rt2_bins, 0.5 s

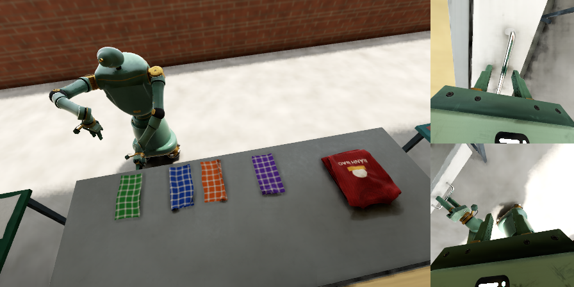R 589 -142 968, -6 -14 -99, -48 -86 15, 41. L 744 52 707, 98 1 -21, -21 0 -98, 43. Base. Camera 1550 529 1955, -62 5 -78, 13 99 -4

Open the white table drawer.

0 128 128 128 128 128 128 160 128 128 128 128 128 128 252 128 128 128
